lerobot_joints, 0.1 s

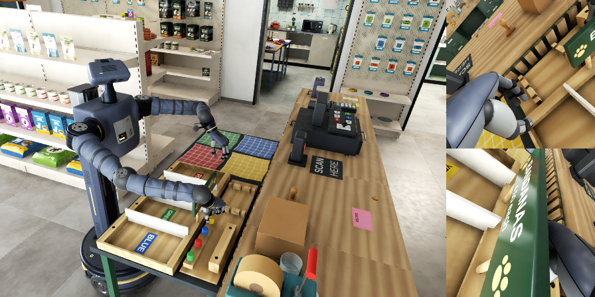R joints 76 18 -63 34 99 -79 -73, 689 -159 66, 0 0 -100, 15 99 0, 44, tips 14 17 124, 24 76 126, 6 76 125, -10 40 66, -21 39 60. L joints 80 42 -70 106 57 -83 53, 583 149 178, -1 0 -100, -99 12 1, 30, tips 15 -24 125, 24 -69 126, 6 -69 126, -10 -40 66, -21 -39 60. Torso joints 633. Base. Camera 1057 -1026 929, -31 82 -49, 92 39 5
{"right_j1.pos": 75.8, "right_j2.pos": 18.4, "right_j3.pos": -62.5, "right_j4.pos": 34.0, "right_j5.pos": 98.8, "right_j6.pos": -78.8, "right_j7.pos": -72.8, "right_grip.pos": 46, "right_thumb_x.pos": 14.4, "right_thumb_y.pos": 17.1, "right_thumb_z.pos": 124.1, "right_index_x.pos": 23.9, "right_index_y.pos": 76.1, "right_index_z.pos": 125.7, "right_middle_x.pos": 6.1, "right_middle_y.pos": 76.1, "right_middle_z.pos": 125.3, "right_ring_x.pos": -9.7, "right_ring_y.pos": 39.8, "right_ring_z.pos": 65.9, "right_little_x.pos": -21.4, "right_little_y.pos": 39.1, "right_little_z.pos": 59.8, "left_j1.pos": 80.5, "left_j2.pos": 42.2, "left_j3.pos": -70.4, "left_j4.pos": 106.0, "left_j5.pos": 57.0, "left_j6.pos": -82.6, "left_j7.pos": 53.3, "left_grip.pos": 31, "left_thumb_x.pos": 15.0, "left_thumb_y.pos": -24.5, "left_thumb_z.pos": 124.6, "left_index_x.pos": 23.8, "left_index_y.pos": -68.9, "left_index_z.pos": 126.1, "left_middle_x.pos": 6.3, "left_middle_y.pos": -69.2, "left_middle_z.pos": 125.7, "left_ring_x.pos": -9.7, "left_ring_y.pos": -39.9, "left_ring_z.pos": 65.7, "left_little_x.pos": -21.1, "left_little_y.pos": -39.5, "left_little_z.pos": 59.6, "t1.pos": 632.5, "forward.pos": 0.0, "left.pos": 0.0, "turn_left.pos": 0.0}

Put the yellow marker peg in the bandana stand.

{"right_j1.pos": 75.5, "right_j2.pos": 18.1, "right_j3.pos": -62.4, "right_j4.pos": 33.3, "right_j5.pos": 98.7, "right_j6.pos": -78.5, "right_j7.pos": -73.4, "right_grip.pos": 46, "right_thumb_x.pos": 14.5, "right_thumb_y.pos": 17.0, "right_thumb_z.pos": 124.1, "right_index_x.pos": 23.9, "right_index_y.pos": 76.2, "right_index_z.pos": 125.7, "right_middle_x.pos": 6.1, "right_middle_y.pos": 75.9, "right_middle_z.pos": 125.2, "right_ring_x.pos": -9.8, "right_ring_y.pos": 39.9, "right_ring_z.pos": 66.1, "right_little_x.pos": -21.3, "right_little_y.pos": 39.1, "right_little_z.pos": 59.8, "left_j1.pos": 80.5, "left_j2.pos": 42.2, "left_j3.pos": -70.4, "left_j4.pos": 106.0, "left_j5.pos": 57.0, "left_j6.pos": -82.6, "left_j7.pos": 53.3, "left_grip.pos": 31, "left_thumb_x.pos": 15.2, "left_thumb_y.pos": -24.9, "left_thumb_z.pos": 124.6, "left_index_x.pos": 23.8, "left_index_y.pos": -68.4, "left_index_z.pos": 126.1, "left_middle_x.pos": 6.3, "left_middle_y.pos": -68.8, "left_middle_z.pos": 125.7, "left_ring_x.pos": -9.7, "left_ring_y.pos": -39.8, "left_ring_z.pos": 65.6, "left_little_x.pos": -20.9, "left_little_y.pos": -39.5, "left_little_z.pos": 59.4, "t1.pos": 632.6, "forward.pos": 0.0, "left.pos": 0.0, "turn_left.pos": 0.0}
